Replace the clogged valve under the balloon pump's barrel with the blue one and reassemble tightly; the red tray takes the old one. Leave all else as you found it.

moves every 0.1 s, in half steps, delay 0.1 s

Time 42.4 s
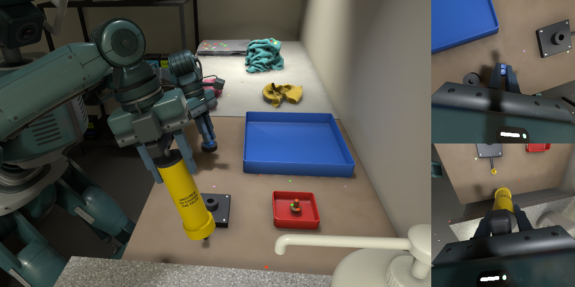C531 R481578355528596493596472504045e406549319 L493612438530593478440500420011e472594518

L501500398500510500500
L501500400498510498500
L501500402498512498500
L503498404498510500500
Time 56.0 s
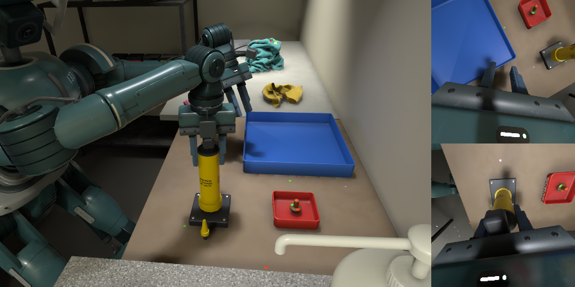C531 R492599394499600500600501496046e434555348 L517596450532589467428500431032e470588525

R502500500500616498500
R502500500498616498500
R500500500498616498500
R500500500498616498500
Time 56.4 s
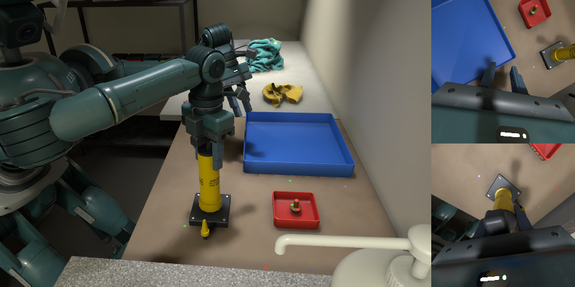C531 R492599394499600500560501420045e433552349 L516596450532589467428500431032e470588525

R500500500498616498500
R500500500498618498500
R500500500498616500500
R500500500498616500500
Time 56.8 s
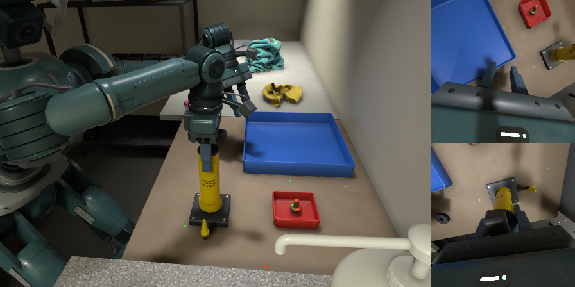C531 R492600394499600500476500403045e433550349 L517596450532589467428500431032e470588525

R500500500498610500500e495478508
R500500500498568500500
hold
R500500500498504500500
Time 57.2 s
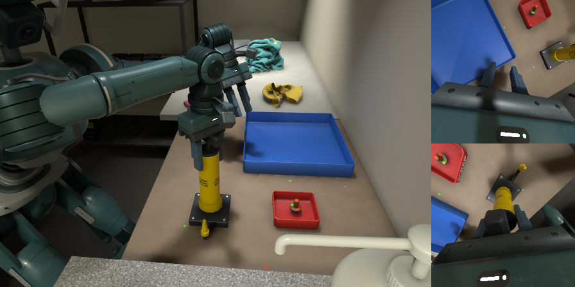C531 R492600394500600501424500435045e432547350 L516596450532589467428500431032e470588525

hold
hold
R500500500498486500540
R500500500498468500540
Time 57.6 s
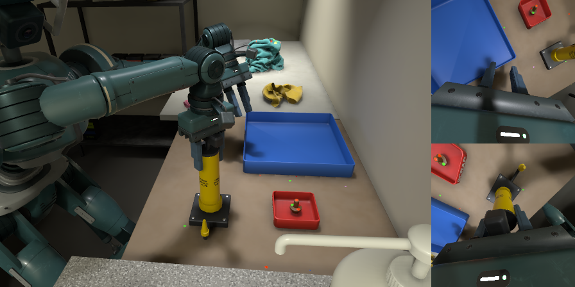C531 R492600394500600501424500435045e432547350 L516596450532589467428500431032e470588525

R500500500498434500540
R500500500498402500536
R500500500498388500500
R500500500500384502500
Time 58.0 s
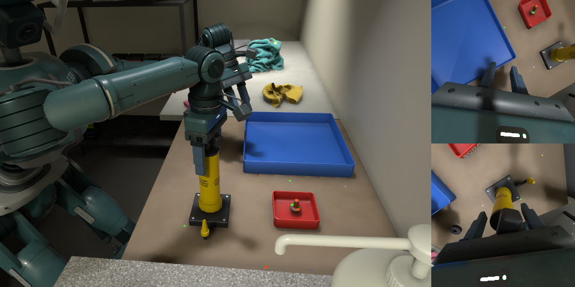C531 R492600394500600499472499404078e432549349 L517596450532589467428500431032e470588525

R500500500500382502500
R500500500500384500500
R500500500500384500500
R500500500500384502500
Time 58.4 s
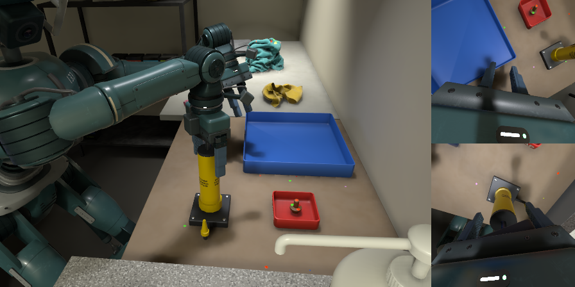C531 R492599394500600499557500418092e433552349 L517596450532589467428500431032e470588525

R500500500500384502500
R500500500500386500460
R500500500500384500460
R500500500500384502460e502502502
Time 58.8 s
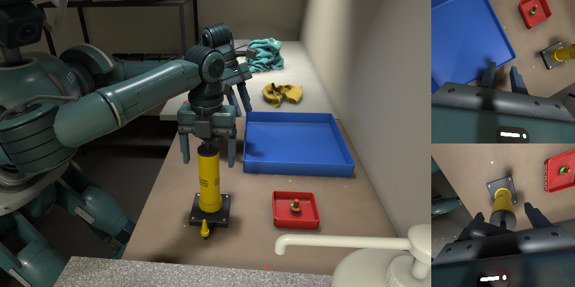C531 R492600394500600499600500492083e434555348 L516596450532589467428500431032e470588525

R500500500500386502460
R500500500500398500460
R500500500500450500460
R500500500500514500460
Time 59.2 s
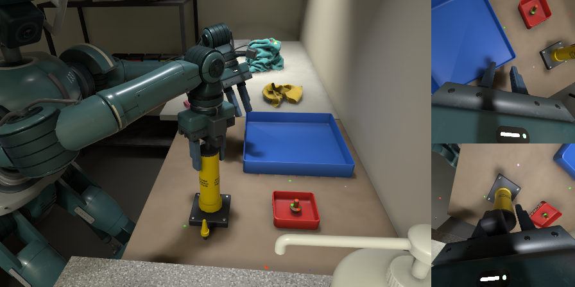C531 R492600394500600499577501564047e434556348 L517596450532589467428500431032e470588525

R500500500500568500460
R502500500500602500490
R500500500500614498490
R500500500500616498490
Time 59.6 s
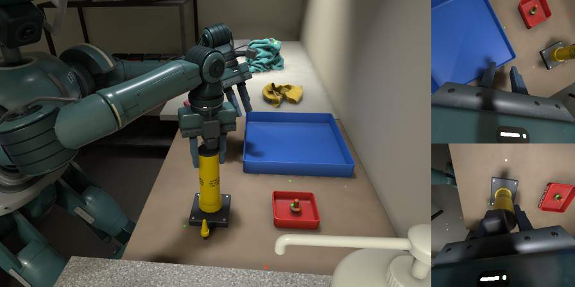C531 R492600394499600499599501514046e434555349 L516596450532589467428500431032e470588525

R500500500500618498500
R500500500500616498500
R500500500500616498500e496484502
R500500500500616498500
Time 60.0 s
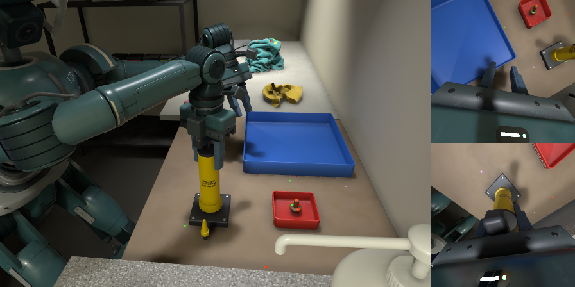C531 R492600394499600500572501431045e434554349 L517596450532589467428500431032e470588525

R500500500498616498500
R500500500498616498500
R500500500498616498500
R500500500498616498500
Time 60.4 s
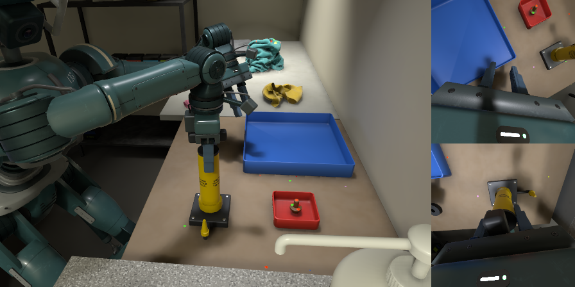C531 R492600394499600500492500400045e433551349 L517596450532589467428500431032e470588525

R500500500496616498500
R500500500496608500500
R500500500498568500500
hold
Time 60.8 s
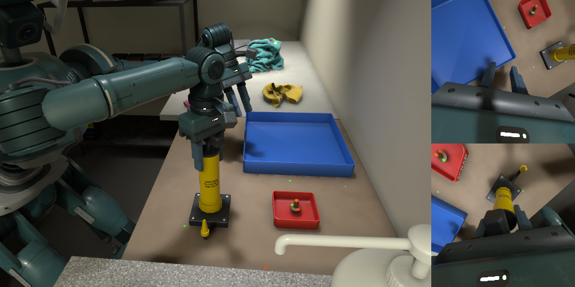C531 R492600394500600500423500437045e432548349 L516596450532589467428500431032e470588525

R500500500498504500500
hold
hold
R500500500498488500540
R500500500498470500540
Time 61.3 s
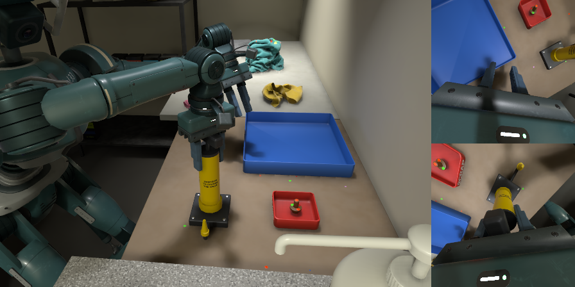C531 R492600394500600500420500441045e432548349 L516596450532589467428500431032e470588525

R500500500498440500540e502498504
R500500500498414500536
R500500500500404500500
R500502500500400502500
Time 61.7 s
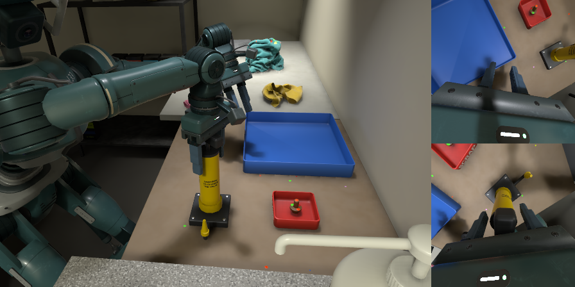C531 R492600394500600499451499413074e432548350 L517596450532589467428500431032e470588525

R500500500500400502500
R500500500500400500500
R500500500500402500500
R500500500500402500500
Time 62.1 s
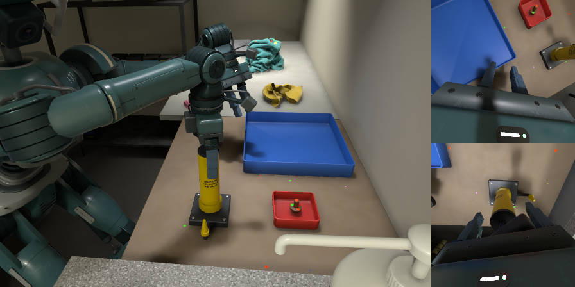C531 R492600394499600499526500403092e433551349 L517596450532589467428500431032e470588525

R500500500500400500500
R500500500500400500500
R500500500500400502500
R500500500500402502460
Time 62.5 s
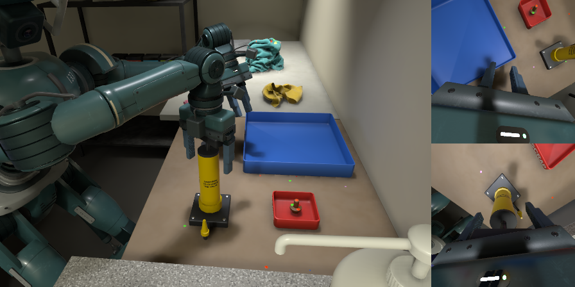C531 R492600394500600499586500448092e434554348 L517596450532589467428500431032e470588525

R500500500500400502460
R500500500500400500460
R500500500500394500460
R500500500500400502460e500502500
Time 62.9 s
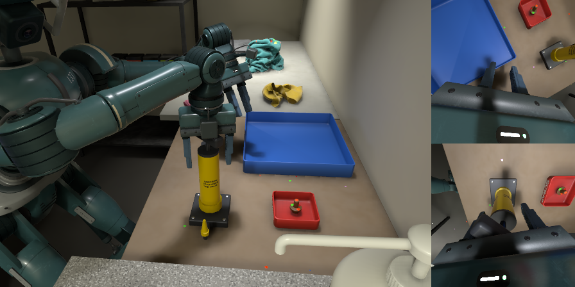C531 R492600394500600499598501522070e434556348 L517596450532589467428500431032e470588525

R500502500500452500460
R500500500500514500460
R502500500500568500460
R500500500500602500490
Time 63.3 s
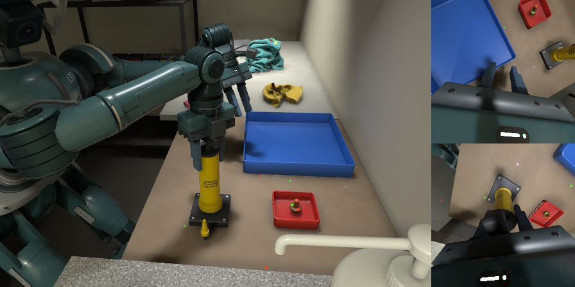C531 R492600394500600499584501555046e434556348 L516596450532589467428500431032e470588525

R500500500500614500490
R500500500500616498490
R502500500500616498500
R502500500500618498500
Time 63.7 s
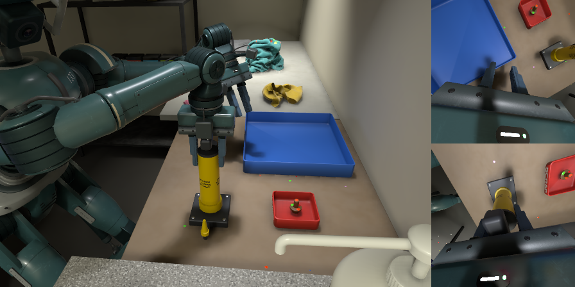C531 R492600394499600500597501476045e434555348 L517596450532589467428500431032e470588525

R500500500498616498500e496486502
R500500500498618498500
R500500500498616498500
R500500500498616498500
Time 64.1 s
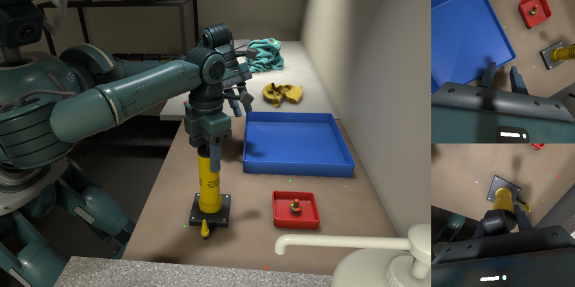C531 R492600394499600500542500409045e433552349 L517596450532589467428500431032e470588525

R500500500498618498500e496480506
R500500500498616498500
R500500500498616498500
R500500500498606500500
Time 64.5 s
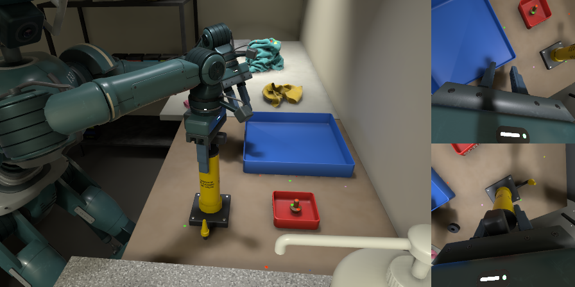C531 R492600394500600501456500410045e432549349 L517596450532589467428500431032e470588525

R500500500498568500500
R500500500498524500500
hold
hold
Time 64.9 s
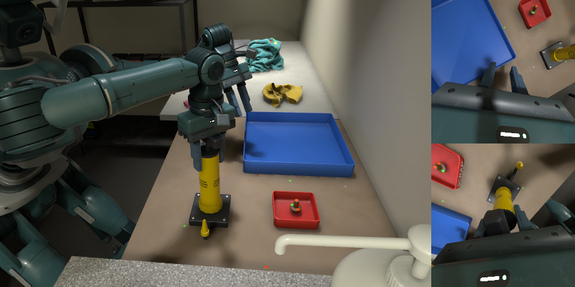C531 R492600394500600501417500444045e432548349 L517596450532589467428500431032e470588525

R500500500498488500540
R500500500498470500540
R500500500498440500540
R500500500498414500538
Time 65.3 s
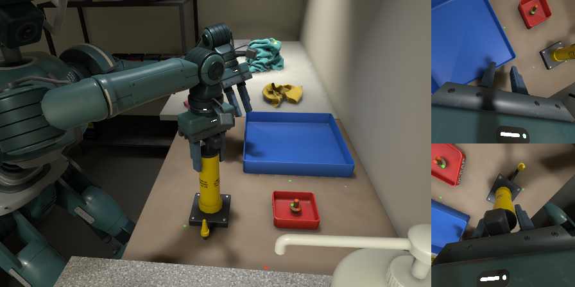C531 R492600394500600500424500435054e432548349 L517596450532589467428500431032e470588525

R500500500498402500500
R500500500500400502500
R500500500500402502500
R500502500500402500500
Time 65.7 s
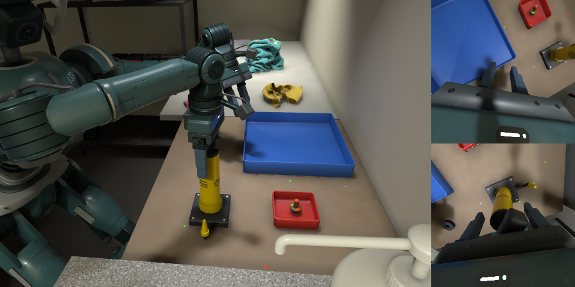C531 R492600394499600499484499401090e433551349 L516596450532589467428500431032e470588525

R500500500500400500500
R500500500500400500500e502504500
R500500500500400500500
R500500500500402502500
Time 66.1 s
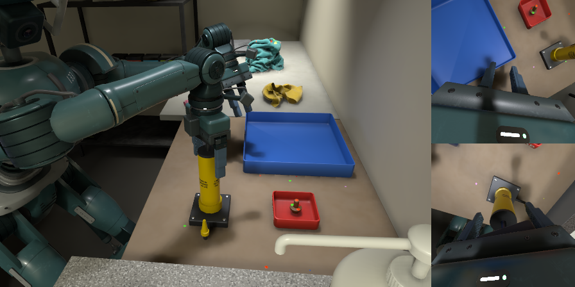C531 R492600394500600499556500417092e433553349 L517596450532589467428500431032e470588525

R500500500500400502500
R500500500500400500460
R500500498500402500460
R500500500500400502460
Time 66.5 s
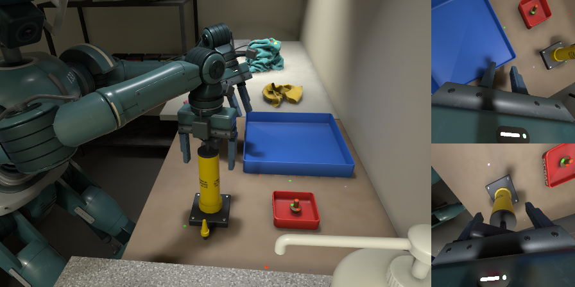C531 R492600394500600499598500479087e434555348 L517596450532589467428500431032e470588525

R502500500500394502460
R500500500500398500460
R500502500500452500460
R500502500500514500460
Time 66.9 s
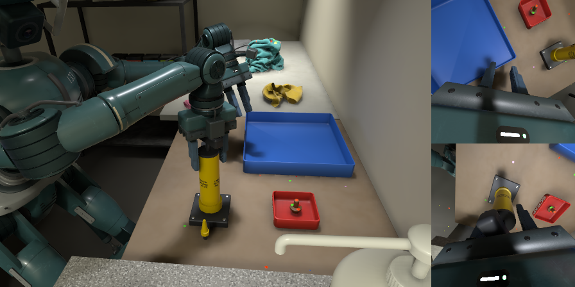C531 R493600394500600499584501554051e435557348 L517596450532589467428500431032e470588525

R500500500500568500490
R500500500500602500490e496486500
R500500500500614498490
R502500500500618498500
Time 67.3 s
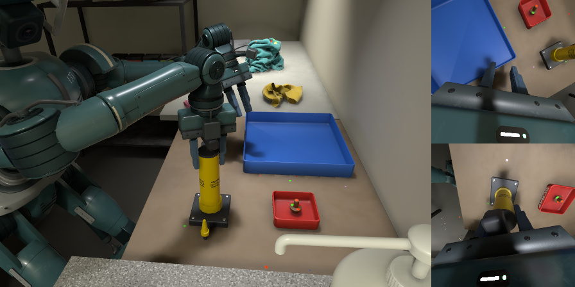C531 R492600394499600499599501516045e434556348 L517596450532589467428500431032e470588525

R502500500500616498500
R502500500500616498500
R502500500498614498500
R502500500498616498500
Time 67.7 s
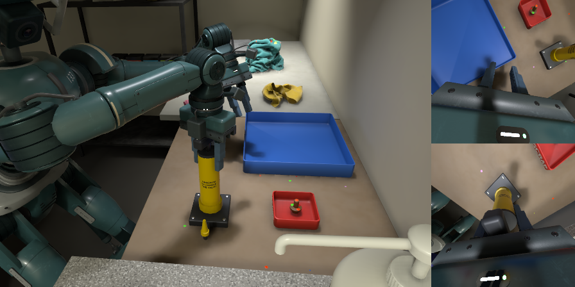C531 R492600394499600500574501433045e434554348 L516596450532589467428500431032e470588525

R500500500498618498500
R500500500498618498500e494480504
R502500500498616498500
R502500500498616498500
